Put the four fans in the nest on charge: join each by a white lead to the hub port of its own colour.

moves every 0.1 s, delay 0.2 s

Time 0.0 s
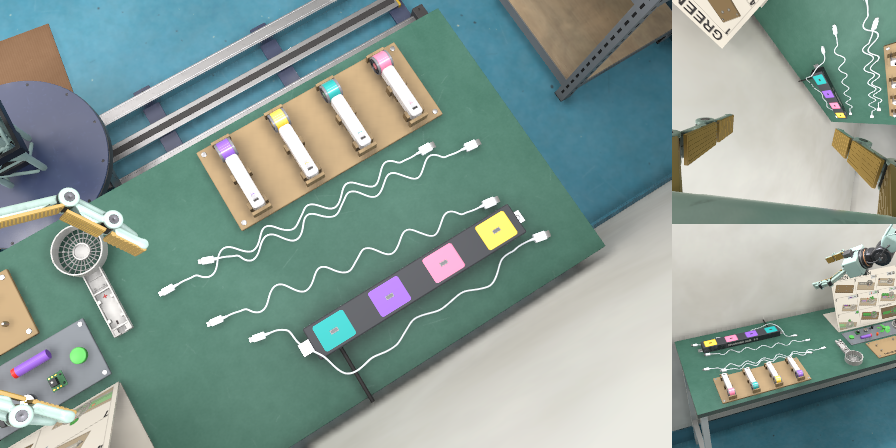C578 R441658251577553466523527594176e335509318

hold
R500498500
R500493500e500492500
R500485500e501485499
R500479500e500479501
R500475500e496477504
R500477500e497478503
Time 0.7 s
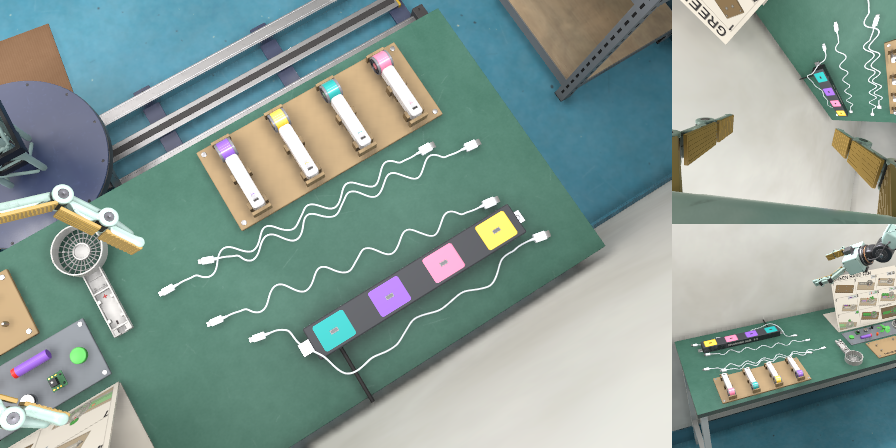C578 R441652251577553465523527593176e335503319

R500480500e499480501
R500481500e500481500
R500480501e500481500
R500481500e501481499
R500482500e501481499
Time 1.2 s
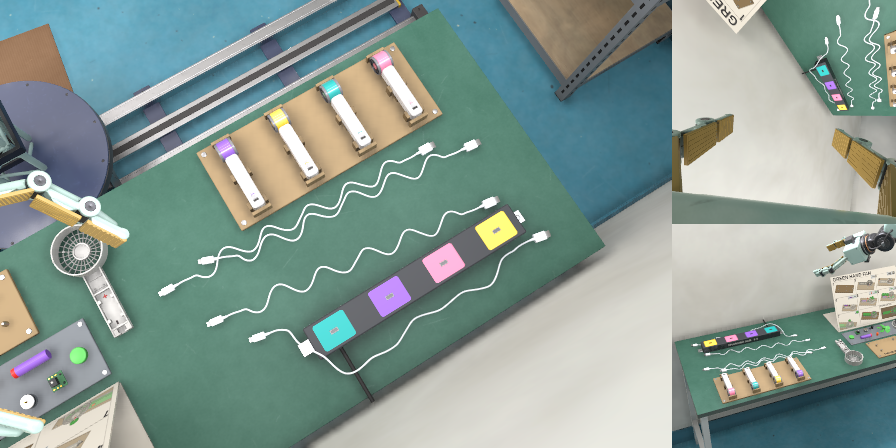C578 R441640252577553466523527594176e334492320

R500480500e500480500
R500480500e500480500
R500483500e502481498
R500488500e505484495
hold
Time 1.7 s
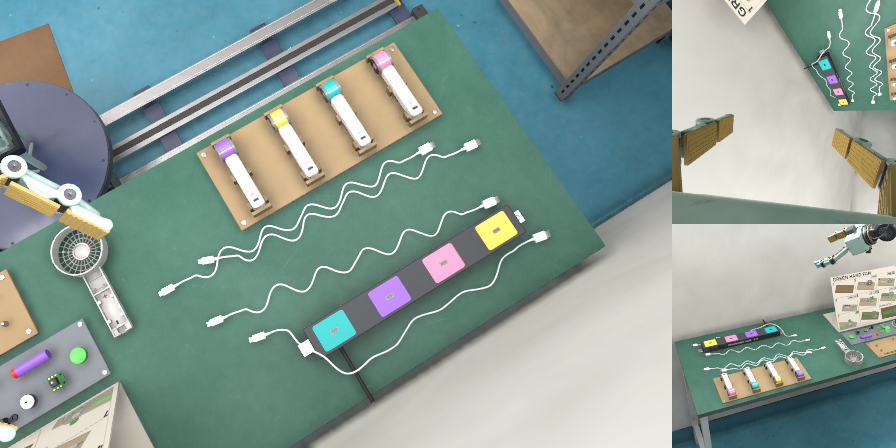C578 R441630251577554466523527594176e334481319

hold
hold
hold
hold
hold
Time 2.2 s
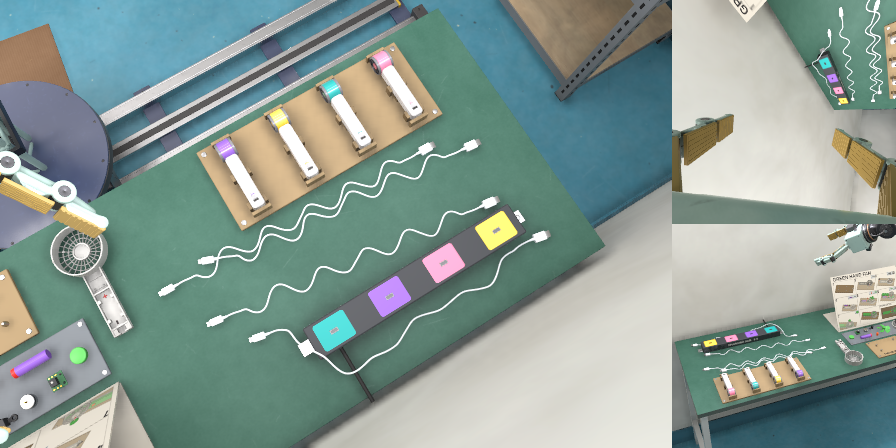C578 R441628252577553466523527594176e335479318

B500506500
B500517500
B500529500
B500540500
B500548500
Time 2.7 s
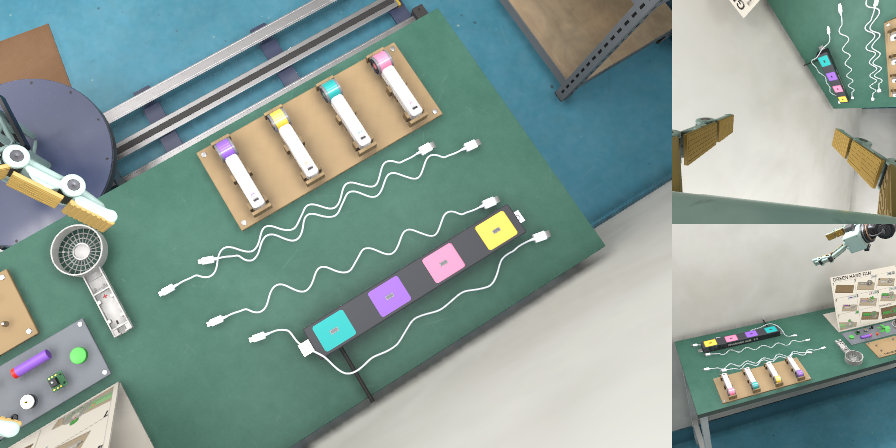C578 R446628255577553466523526594176e341479322

B499554500
R501500500 B499558500
B500560500
B500558500
B500554500
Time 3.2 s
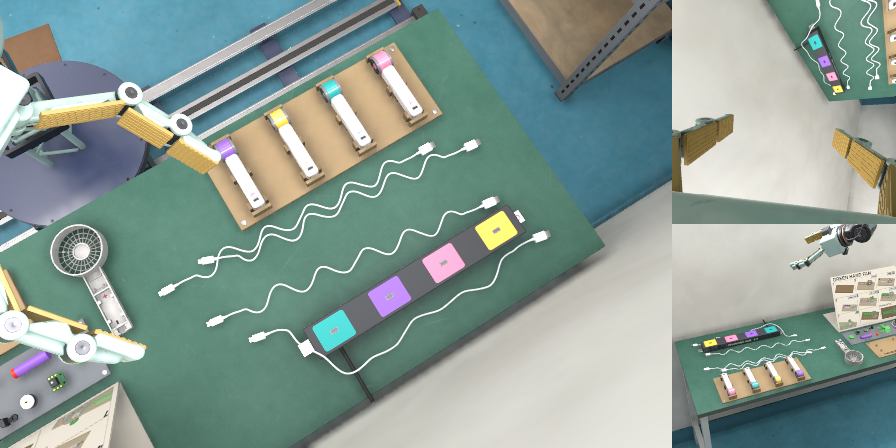C578 R472628271577553466523527594176e367479337

B500547500
B500539500
B500529500
B500518500
hold
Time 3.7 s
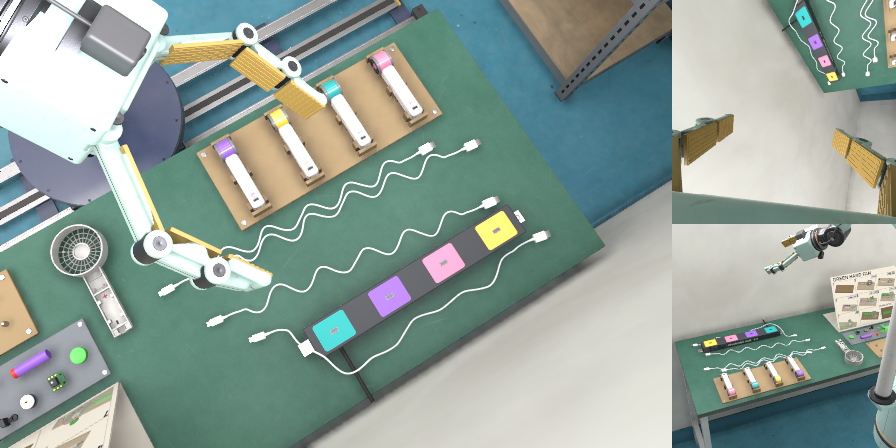C578 R493628283577554465523527593176e387479350

hold
hold
hold
hold
hold
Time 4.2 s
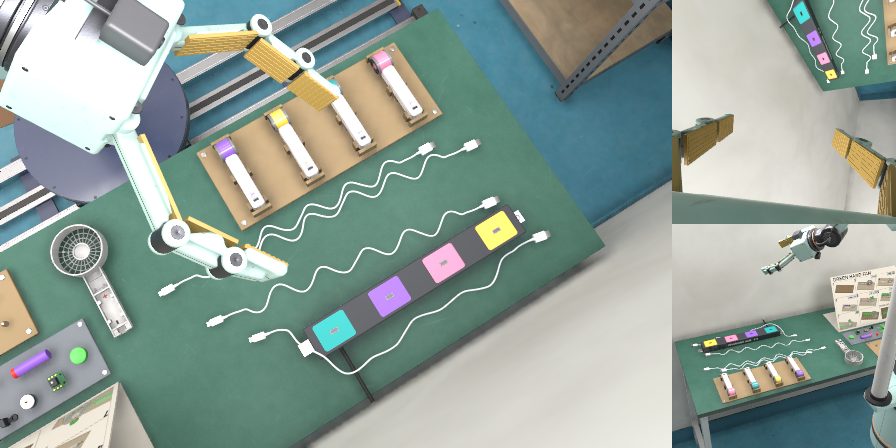C578 R494628284577553466523527594176e389479351

R505502500501499500460
R512505501503498500460
R522511501505496500460
R530516502506493499460
R537522503507492500460
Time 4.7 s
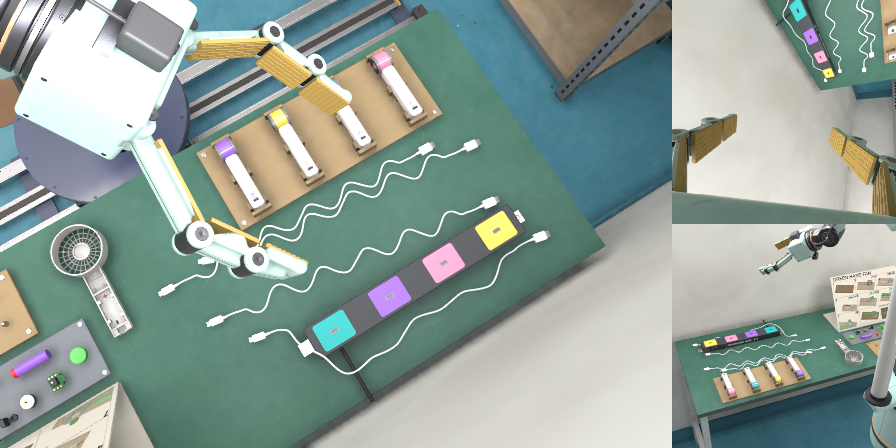C578 R500631284578555470520523595153e392481348

R540526503508492500460
R540529504507492501460
R539531502507492501460
R539532503507492502460
R538533503506492502460
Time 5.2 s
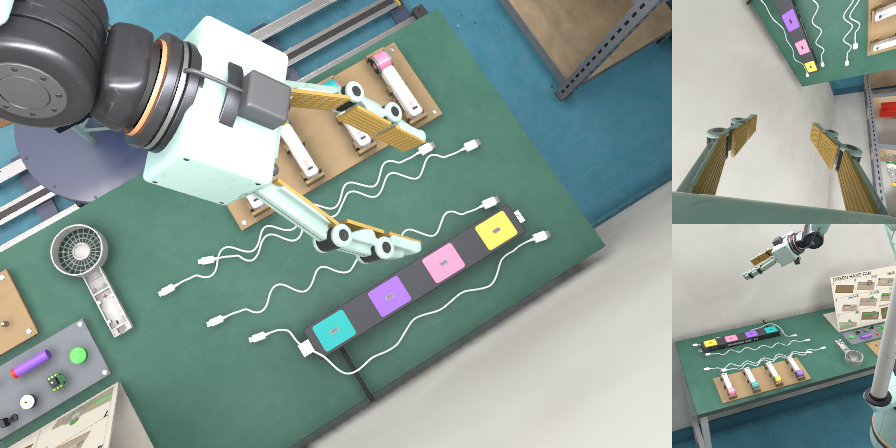C578 R521645286580559490506510599091e409494335

R537534503506492503460
R537535503505493503460
R537536503504493503500
R536537504503493504500
R535537503503494504500
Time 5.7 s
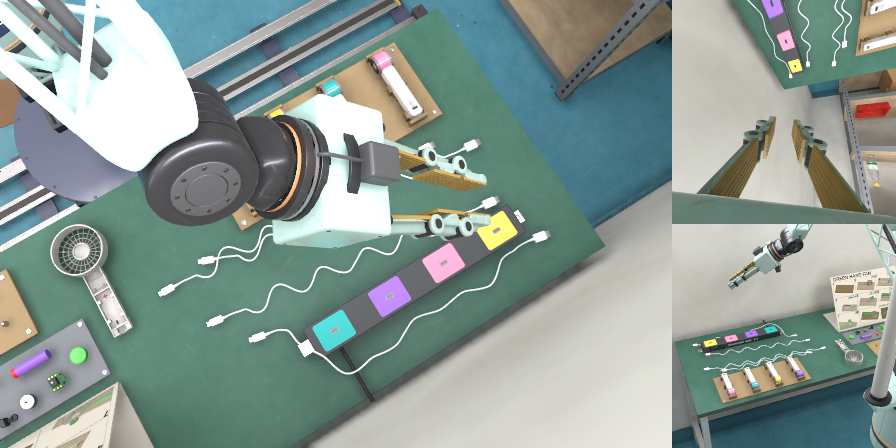C578 R542665288576565508491499600023e428512323

R535537503502494504500
R535538503501494505500
R534539504501495505500
R533539505500495504500
R533540504499496504500
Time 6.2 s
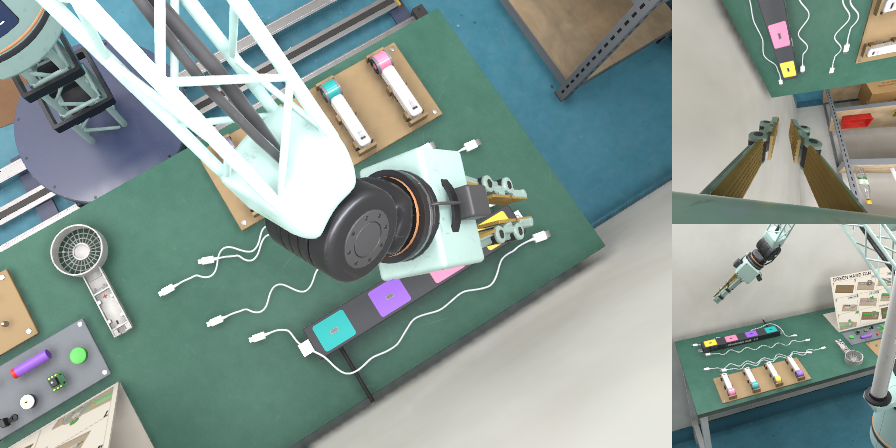C578 R561686290566572520478492597023e446533317

R532541503498496505500
R532541504497496505500
R531542504496497505500
R530542505496498505500
R529543505495498504500
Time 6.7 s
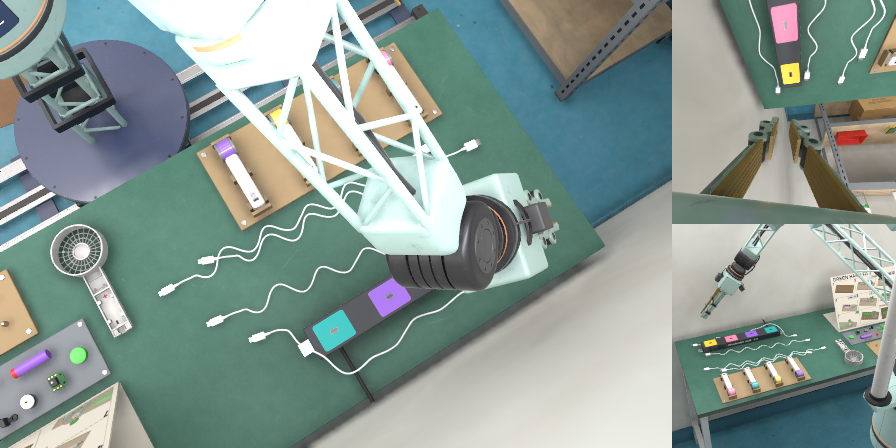C578 R578709292555580525470491595023e463557316

R527544504494498504500
R525546505494499504500
R522545504494500504500
R517540504493500504500
R512532503494500504500
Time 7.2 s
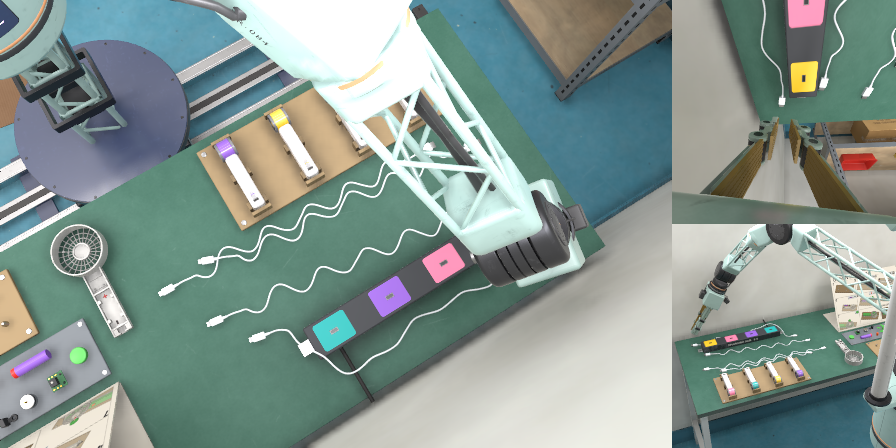C578 R592734294544587521466495594023e476582321

R507521502495501502500
R503514500496501501500
R500507500
R500504500
hold
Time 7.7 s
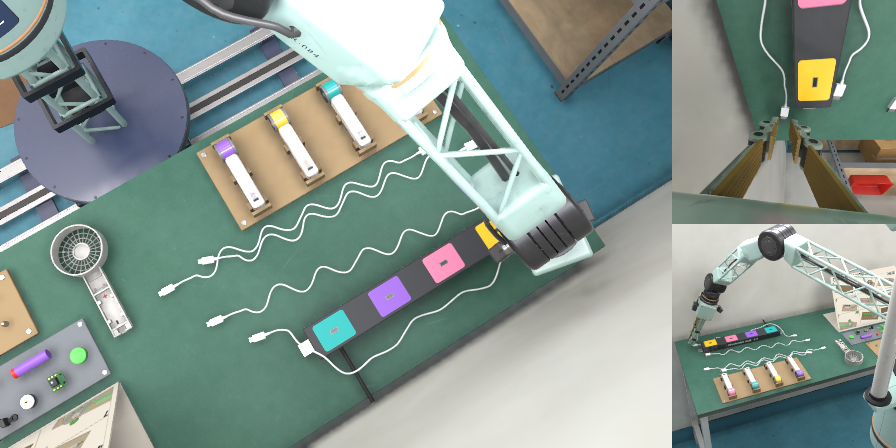C578 R595745295540591514466500594023e481592324

hold
hold
R501500500
hold
hold
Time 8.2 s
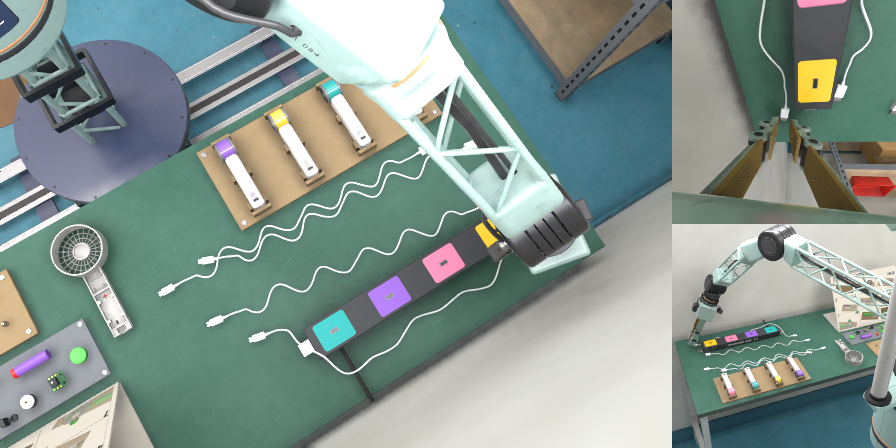C578 R595745295540591514466500594023e481592324

hold
R500505499
R501510498
R501511499
R500508500
R500504500
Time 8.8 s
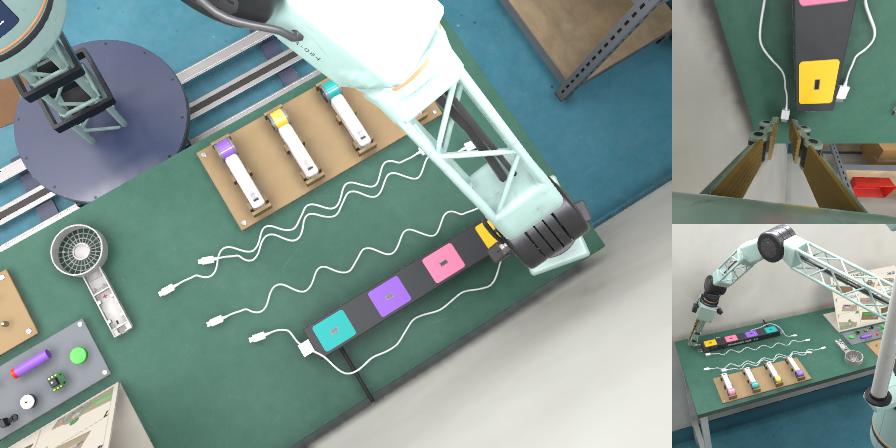C578 R595748295540591514466500594023e482595324

R500502500
hold
R500501500500500500477
hold
hold
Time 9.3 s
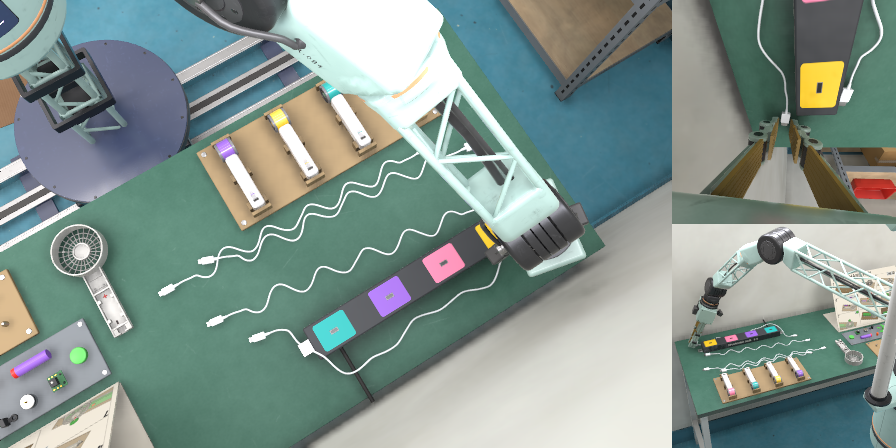C578 R595750295540591514466500594023e482596324

hold
R500500499
R501499497
R503498493
R505498487
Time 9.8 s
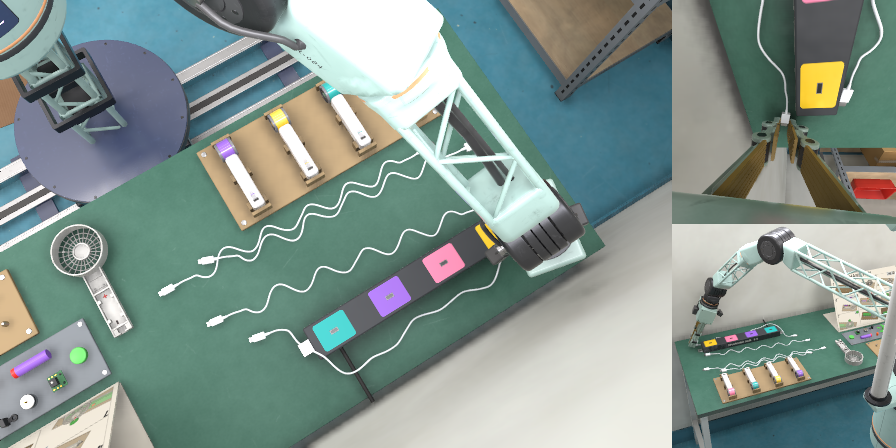C578 R595750294540591514466500594015e482596324

R506499482
R508500479
R507501479
R506501485
R503499493504500502511
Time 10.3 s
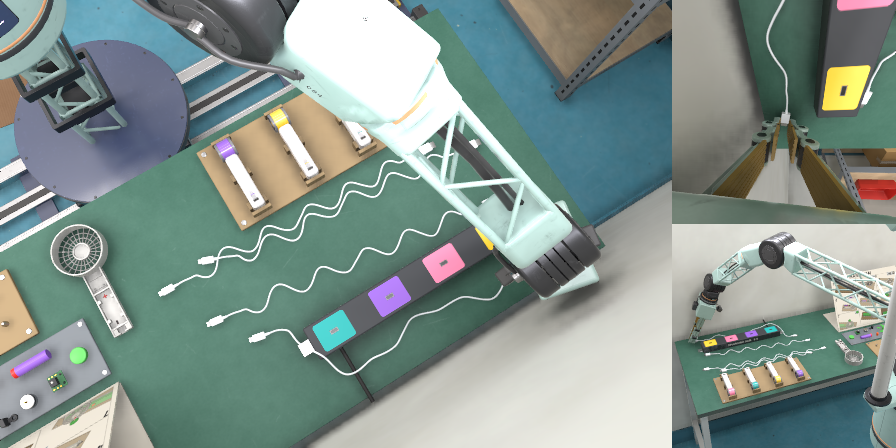C578 R599749285542590511467504594015e481602321

R501502499500500500500
hold
hold
hold
R500500500502499501489
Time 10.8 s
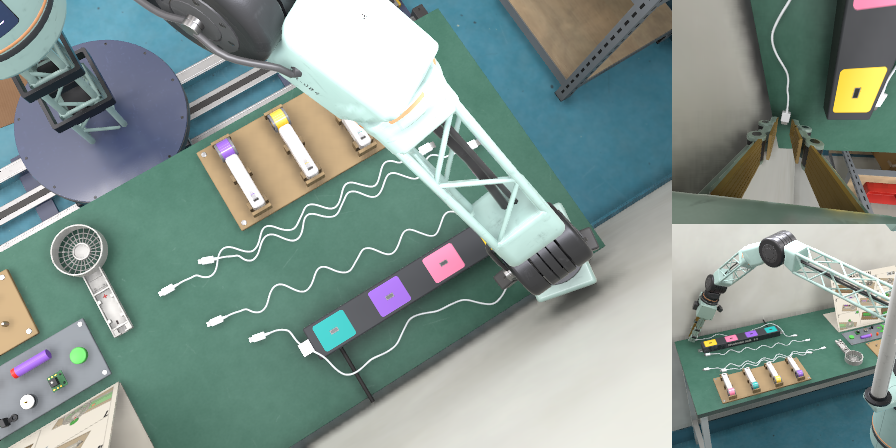C578 R599749283543590510468505594026e481601320

hold
hold
hold
hold
R499498501
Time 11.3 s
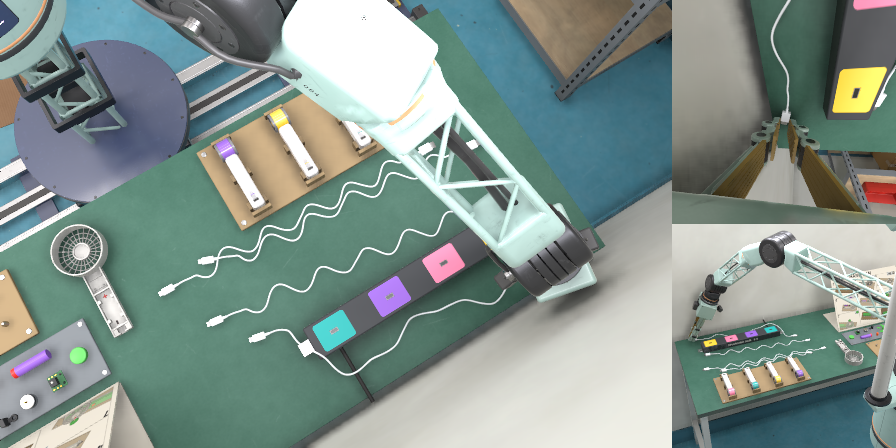C578 R599749284543590510467505594016e481601320

R499496502501500501507
R499493503501500501500
R499493503501500500500
R497496501503500496500
R496498499505500491500
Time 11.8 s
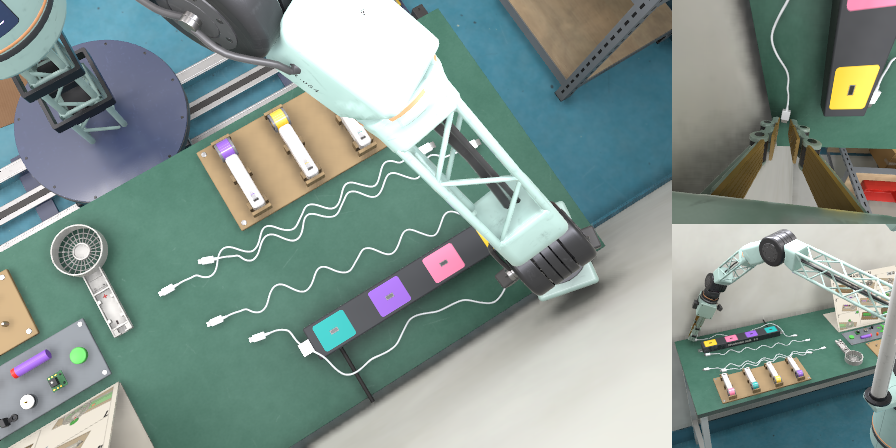C578 R599746285542590511467504594023e481599320

R495499497505500488500
R495499496505500488500
R495500496506500488500
R494501496506500487500
R494500496506500486500
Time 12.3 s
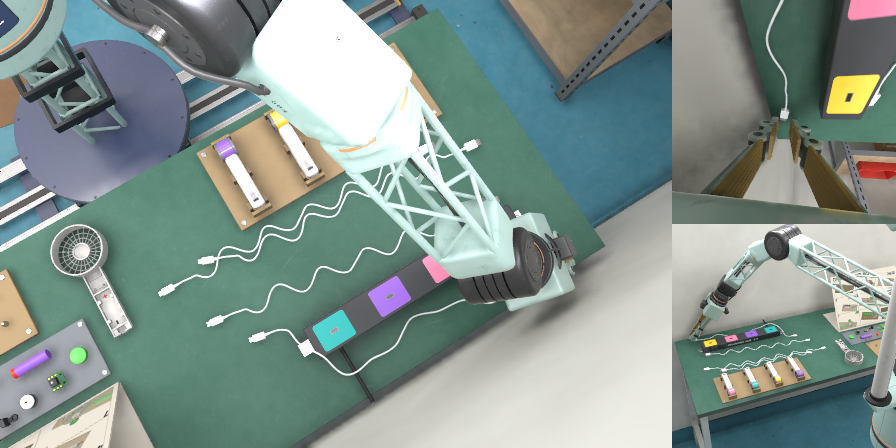C578 R597746284558579518468502595023e476596313

R494499496507500486500
R494500495507500485500
R494500495507500484500
R494500496506501484500
R495501497505500489500
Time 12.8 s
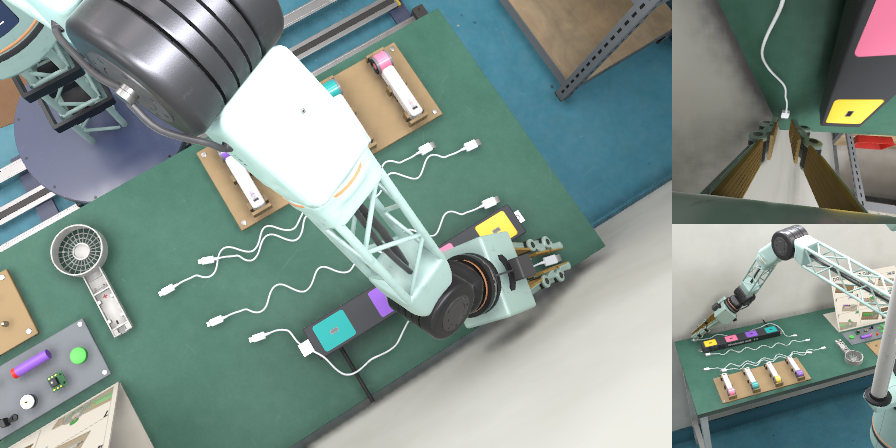C578 R594746282577559525469500595023e470602303

R498501498
R500502499501500499500
hold
hold
hold
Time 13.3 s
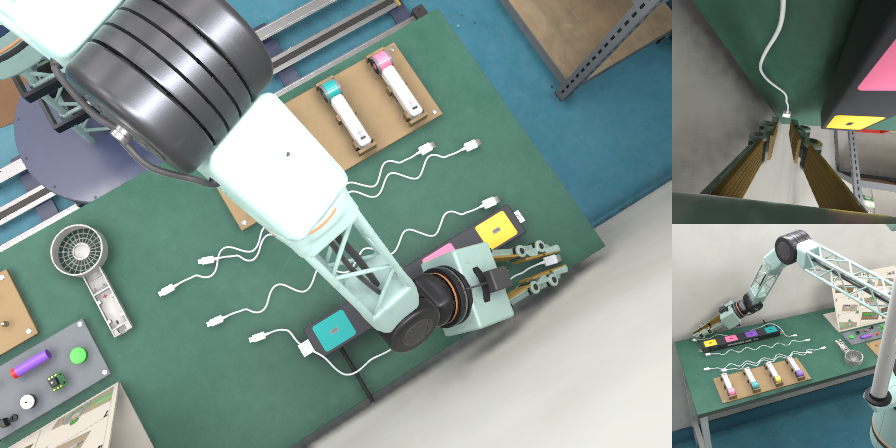C578 R593746281582550527470499595023e469607300

hold
hold
R500500501
hold
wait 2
R499504501499501499500
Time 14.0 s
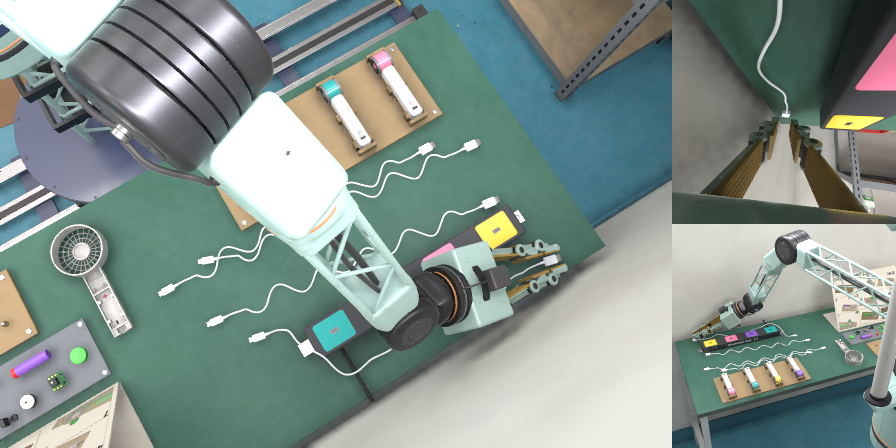C578 R592746281582550527470499595023e469607300

R498509502499502499500
R499510502
R500508501
hold
R499502500
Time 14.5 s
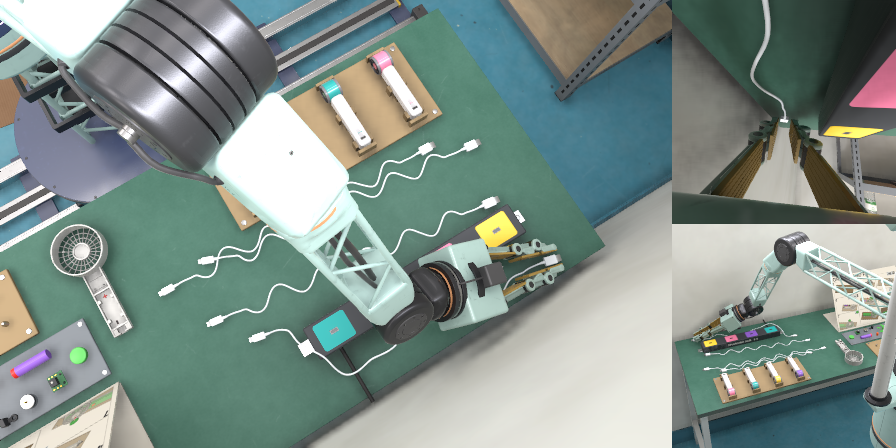C578 R592750282583550525471500596023e469609300

hold
R500501500500501500477
hold
hold
hold
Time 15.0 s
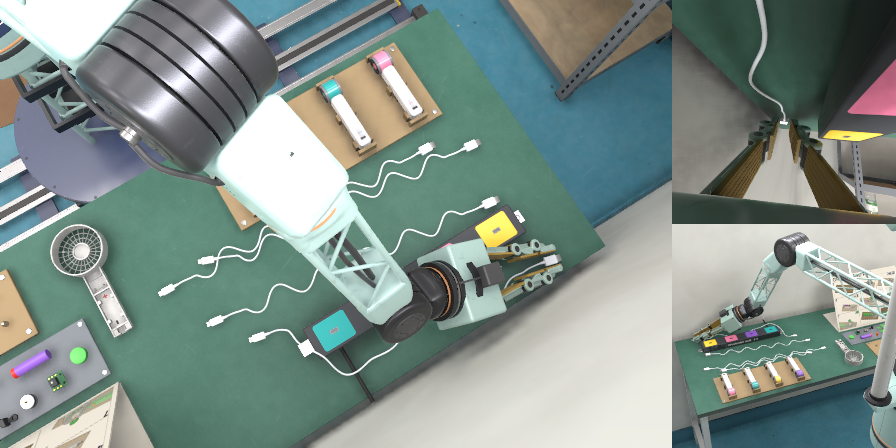C578 R592750282583550524472500596023e470609300

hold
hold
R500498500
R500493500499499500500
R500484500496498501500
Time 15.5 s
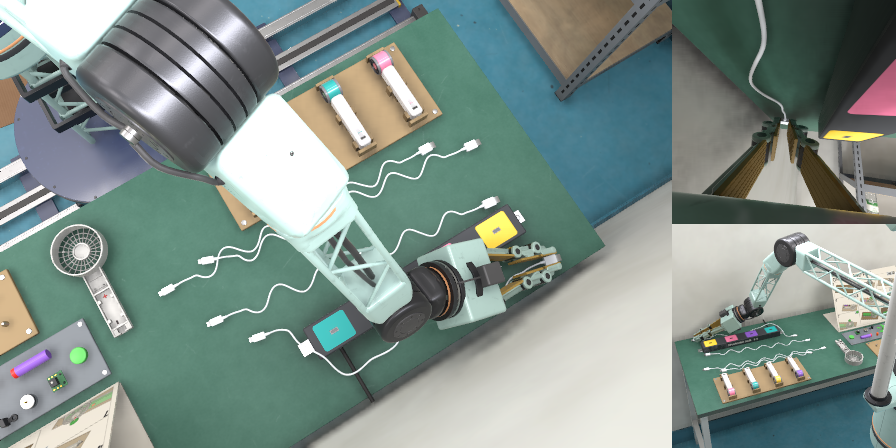C578 R592750282583550524472500596015e470609300

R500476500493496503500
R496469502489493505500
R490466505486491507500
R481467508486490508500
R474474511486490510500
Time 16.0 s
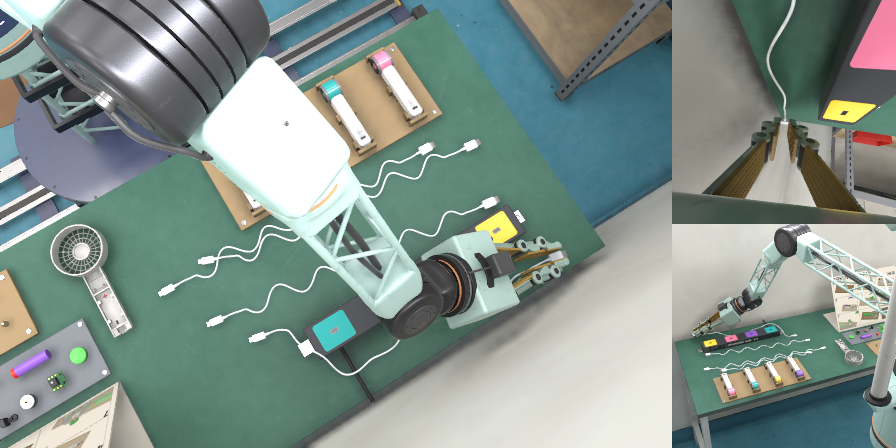C578 R590737283579557523463514592016e468592304

R469482512486490510500
R466487513487489510500
R465491513487489511500
R465493513487488511500
R466494513487488511500
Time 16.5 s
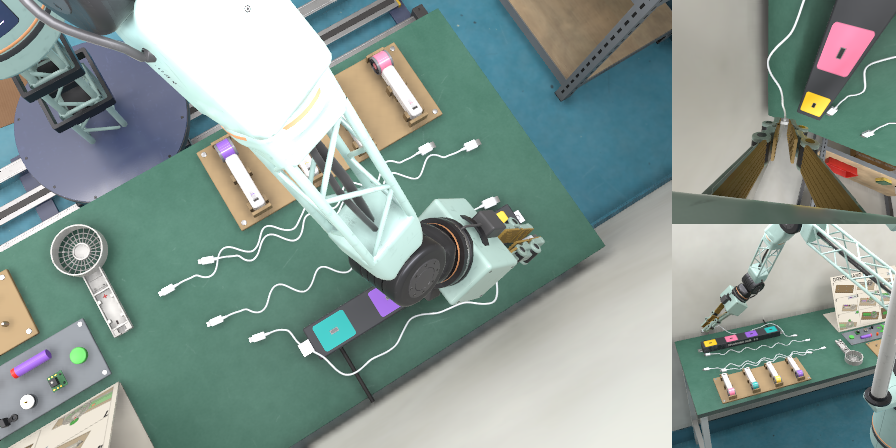C578 R573727289565574518445530578015e464566311

R465496511487488510500
R464497511487488510500
R464498510487488510500
R464498508487488510500
R463499507488488510500
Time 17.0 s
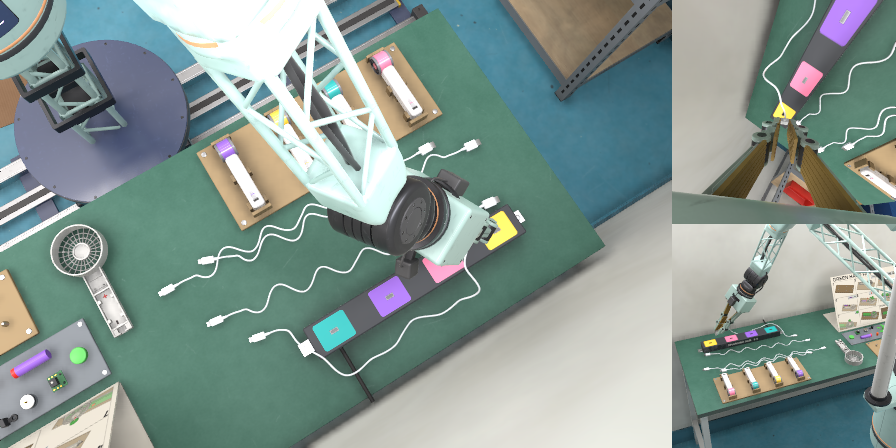C578 R554724294550586510425537555015e460550319

R463499505488488510500
R462500502488487509500
R461500500487487509500
R461501496487488509500
R461501493487488509500
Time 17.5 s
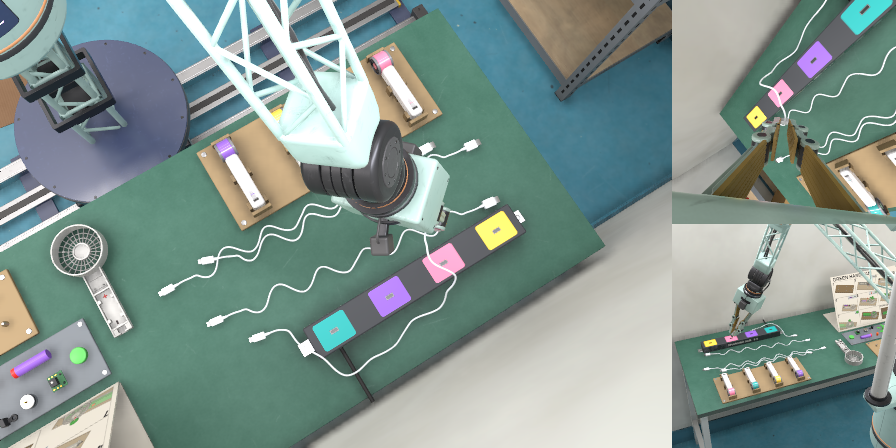C578 R534723296536593499410535526015e457539325

R460503490487487508500
R460503487488487507500
R461504484488488507500
R463505480487489507500
R465505478487488506500
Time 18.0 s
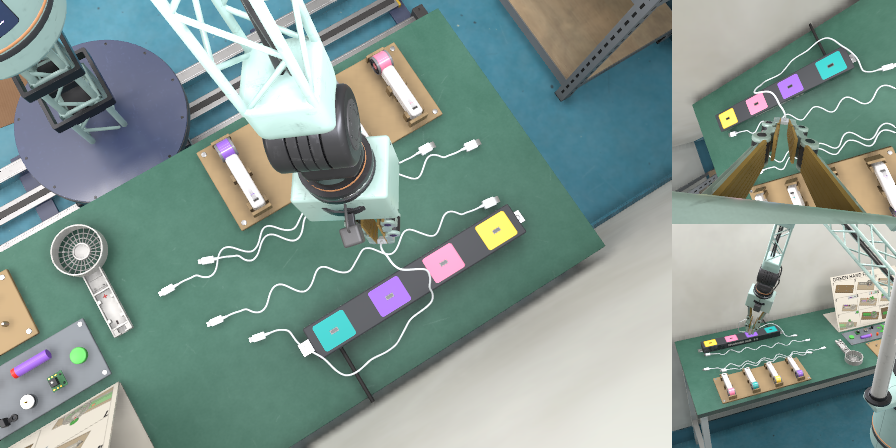C578 R515722288527595485404526496015e452533326

R467505475488488506500
R477502467487489504500
R478506466488490505500
R487505464487489504500
R492509463487489503500
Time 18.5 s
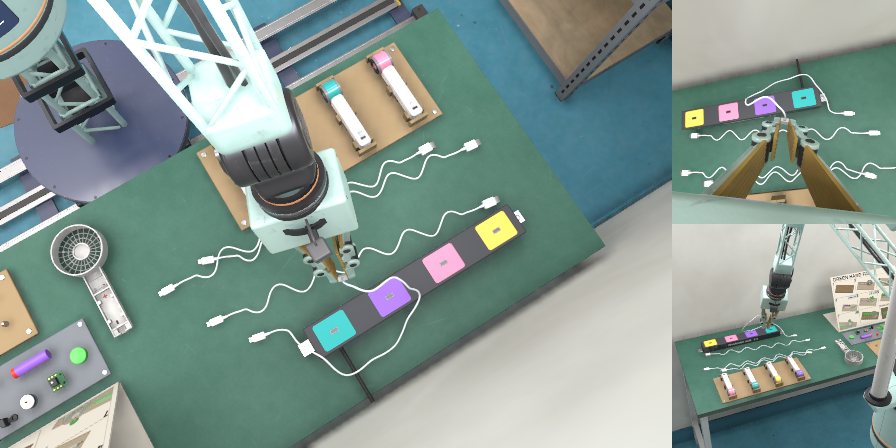C578 R501723273524592470406514470015e449533321

R496514465488489503500
R499519473490490503500
R500521485492491502500
R501519494494494501500
R500515499497497501500
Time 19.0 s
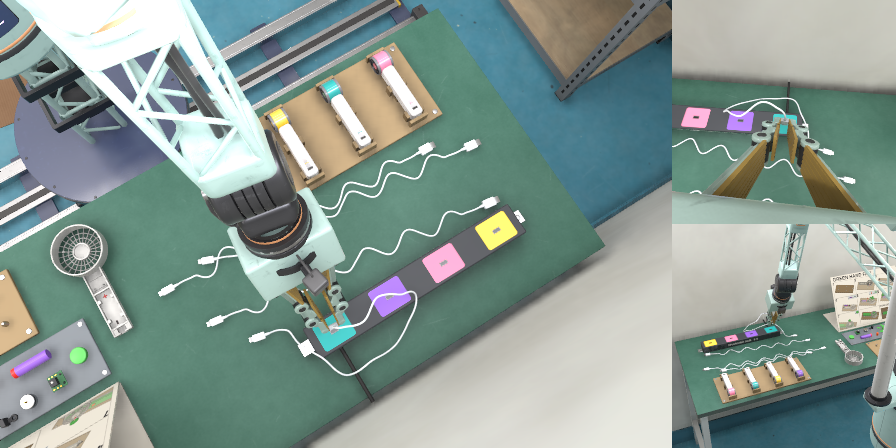C578 R498731257526587459414502450015e450543312

R500510500
R500506500
R500504500
hold
R500500500
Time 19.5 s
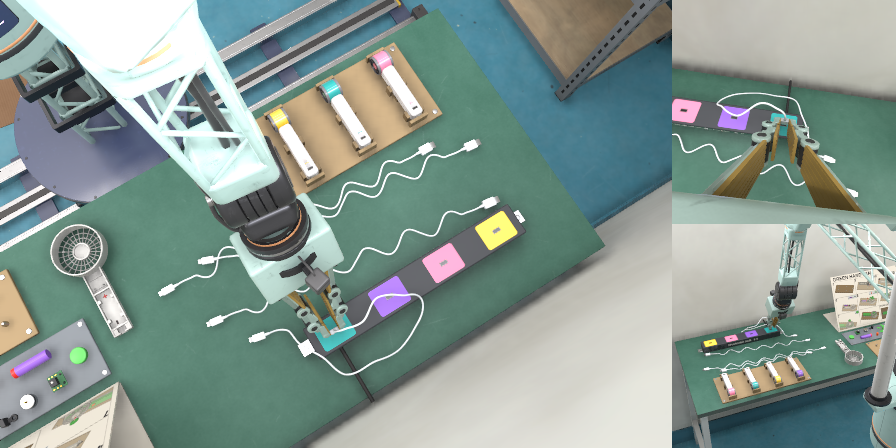C578 R498736257526587457415500447015e453548311

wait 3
R500501501
R500503502
R500503501
R500503500
R500502499
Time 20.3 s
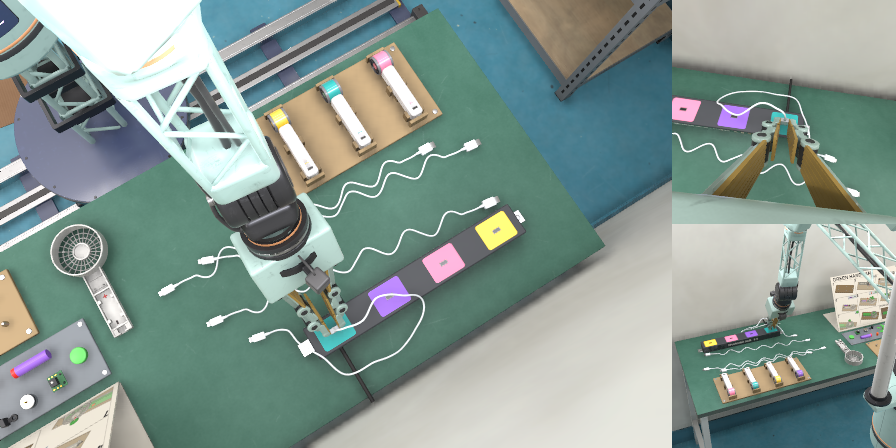C578 R498737257526587457415500447015e454549311

R501502498
hold
R500502499
R500505500
R500508500
